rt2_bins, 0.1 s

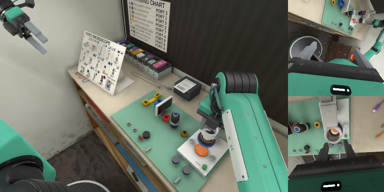R 496 -494 208, 9 2 -100, -25 -97 -5, 44. L 405 145 406, 13 -64 -76, -17 -77 62, 110. Camera 132 -470 651, 62 40 -68, 52 -85 -3

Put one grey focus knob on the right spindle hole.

0 111 132 116 132 108 148 153 128 128 128 128 128 128 0
